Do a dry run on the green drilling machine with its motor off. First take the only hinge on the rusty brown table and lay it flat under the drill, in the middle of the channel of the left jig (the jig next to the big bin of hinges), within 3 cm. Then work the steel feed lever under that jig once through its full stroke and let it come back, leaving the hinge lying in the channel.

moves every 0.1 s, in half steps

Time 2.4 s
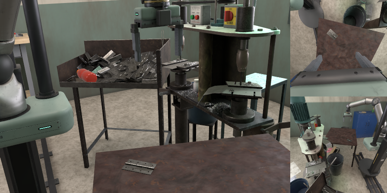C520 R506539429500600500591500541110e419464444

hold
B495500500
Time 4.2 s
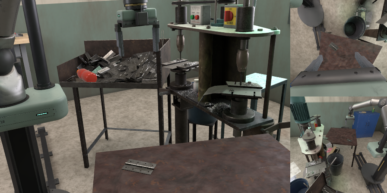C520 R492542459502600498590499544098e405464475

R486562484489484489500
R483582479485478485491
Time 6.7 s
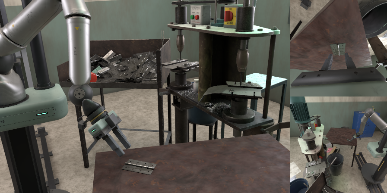C520 R478617440557579477537500593031e435488490

R519532493
R524540490500498500495
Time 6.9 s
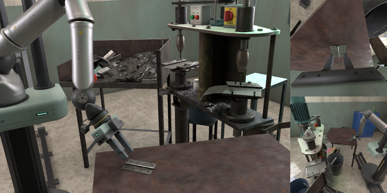C520 R480621439557579477537500593026e438491489

R522536489
R515528492
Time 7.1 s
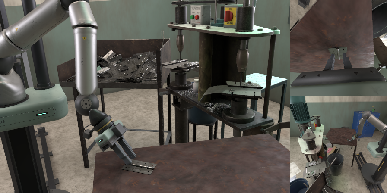C520 R483625438557579477537500593025e441495488

R509518496e512520501
R507510498e507512504
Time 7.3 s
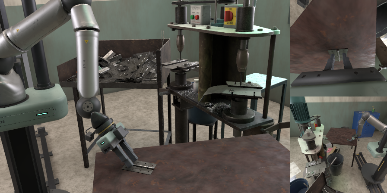C520 R483627437557579477537500593025e442498487

R504504499e504506501
Re502502501
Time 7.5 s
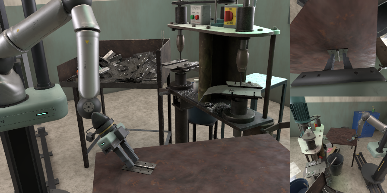C520 R484627437558579477537500593026e442498488

R500502500
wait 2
R500502500502500501475
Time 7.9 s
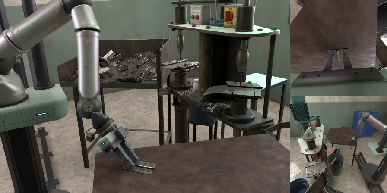C520 R484627437558579477537500593026e442498488

hold
hold
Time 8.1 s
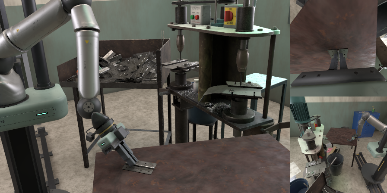C520 R484627437558579478537499593007e442498487

hold
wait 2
R501486498
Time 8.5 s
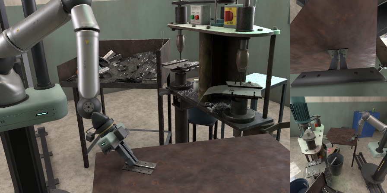C520 R484627437557579478537499593007e442498487

R502464499
R512440493500504500500
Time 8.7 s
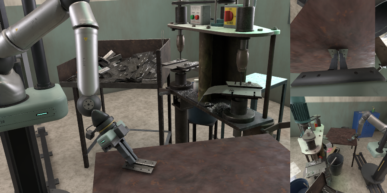C520 R484623437557579478537499593007e440494487

R522426488498506499500
R535420479500508500500e455444496
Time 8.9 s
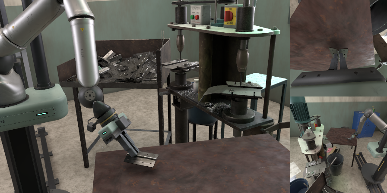C520 R486615436557579476539500592007e435488486

R545420473500510500500
R549420472500510500500
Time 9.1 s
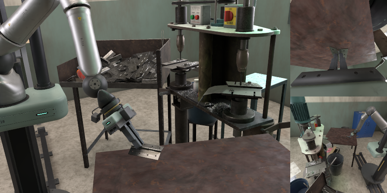C520 R491606433556579474542500591007e430482485

R549420472500510500500
R550422470501510498500
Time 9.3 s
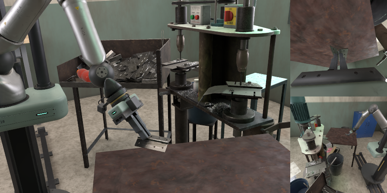C520 R497597430554579472546500589007e425477482

R550422470499510498500
R547422472498510499500
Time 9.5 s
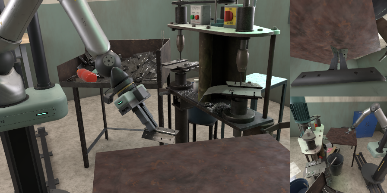C520 R502589427554579470549500587007e421474477

R544428475500508500500
R533444478501506498500
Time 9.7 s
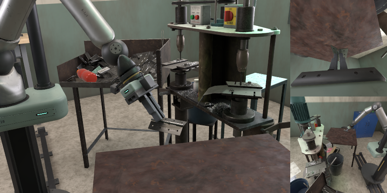C520 R507581424552579468552500585007e417473472

R525460486501504498500
R516476494500504500500
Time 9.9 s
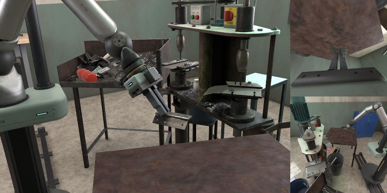C520 R510576423552579467554500584007e415472469

R508486494
hold
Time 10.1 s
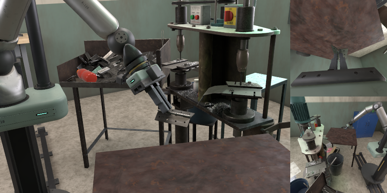C520 R511575422551579466555500584007e415472469

hold
hold
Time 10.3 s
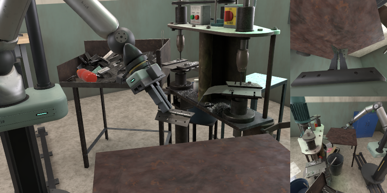C520 R511574422552579466555500584007e415472469

B500500503
B498500510
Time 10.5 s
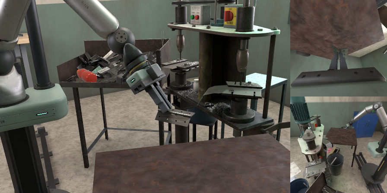C520 R511574422552579467555500584007e415472469

R502500501 B496500521
B493500532
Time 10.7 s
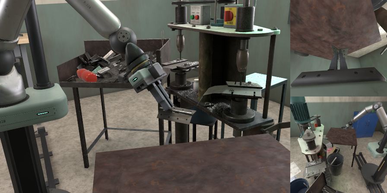C520 R513574428553579468552500585007e416472471

B490500543
B488500552
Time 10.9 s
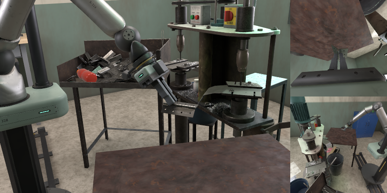C520 R517575440554579472547500589007e417472477

B486501560
B484503566
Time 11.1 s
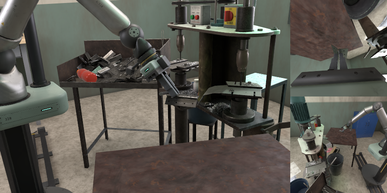C520 R521574457557579477538500592007e418472485

B483504571
B483504575
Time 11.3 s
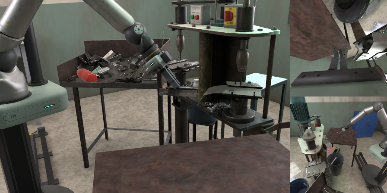C520 R524575480559579483528500596007e419472496

B483505577
B483506577
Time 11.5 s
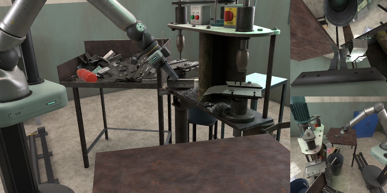C520 R525574504561579490516500599007e418472508

B483507575
B485508572
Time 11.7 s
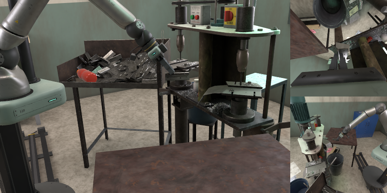C520 R523574529561579497505500600007e417472520

B487508568
B488508561
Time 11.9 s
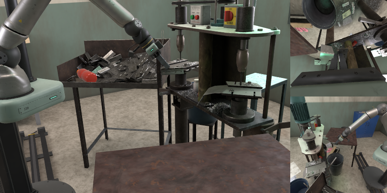C520 R520575551561579504494500600007e415472530

B490508553
B492507545
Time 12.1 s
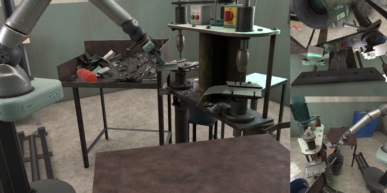C520 R516574568561579509485500599007e413472539

B494505535
B496503524
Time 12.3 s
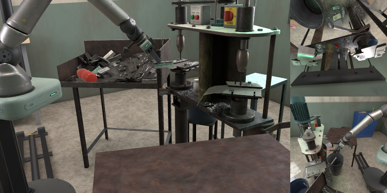C520 R512574579560579512480500598007e411472544

B498502513
hold
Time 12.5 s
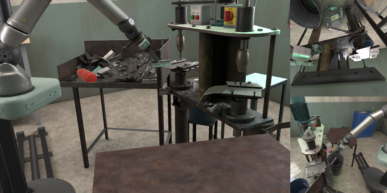C520 R511574584560579514477500597007e410472547

hold
hold
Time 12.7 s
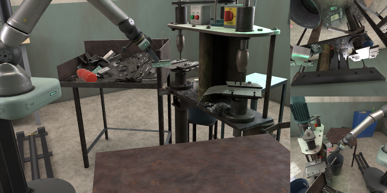C520 R511574584560579514477500597007e410472546

hold
hold
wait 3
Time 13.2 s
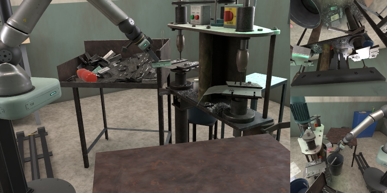C520 R511574584560579514477500597007e410472546

R500504516500492500500
R500512537500484500500
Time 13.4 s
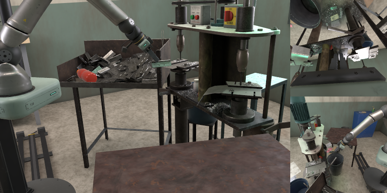C520 R511575585559579516475500597007e411473546

R503518555500478500500
R501522569501474498500
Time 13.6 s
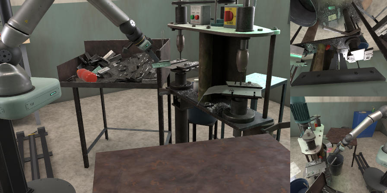C520 R511577591558579520467500594007e414475546

R503522571501472498500
R504524576500470500500
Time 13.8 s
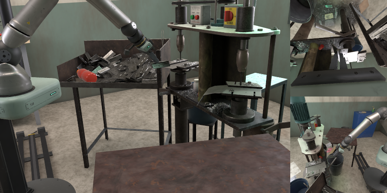C520 R511579599556579526457500590007e417478546

R514522575500472500500
R527522574501476498500
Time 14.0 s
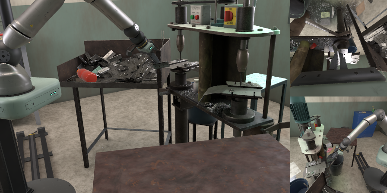C520 R512582608552579532448500585007e423483544

R542518566502484499500
R555514555
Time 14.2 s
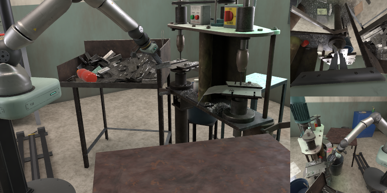C520 R516584615550579536442500581007e429490544

R557512547500498500500
R555512542
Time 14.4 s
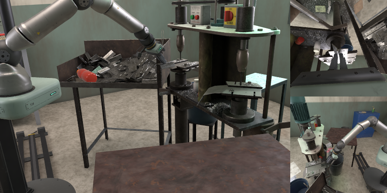C520 R523586621550579536441500581007e433498546

R547512532
R538512527
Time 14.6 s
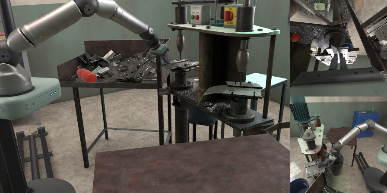C520 R528587625550579536441500581007e436505549

R535514524
R533516524
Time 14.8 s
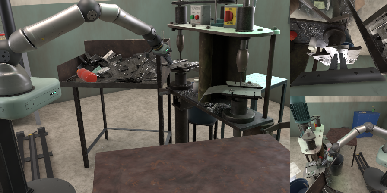C520 R532589628550579536441500581007e438510551

R533516524
R531514521
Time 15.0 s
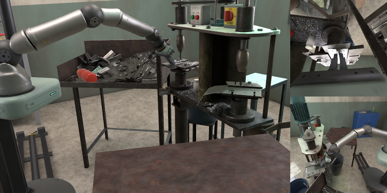C520 R536591630550579536441500581007e440517554

R523510515
R512506508
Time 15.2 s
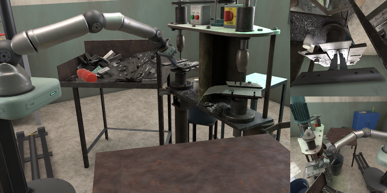C520 R538592632550579536441500581007e441522556

R505504504
hold
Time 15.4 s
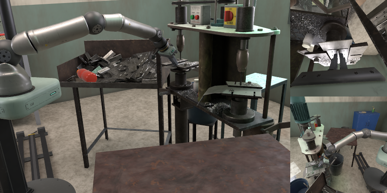C520 R539592633550578536441500581007e441523557

hold
R498504499500500500511
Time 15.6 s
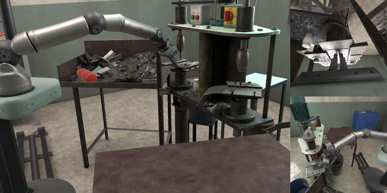C520 R539592633550578536441500581007e441523557

hold
hold
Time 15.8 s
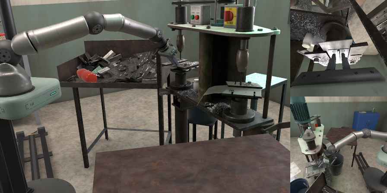C520 R539592633551578536441500581018e441523557

hold
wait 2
R493488496
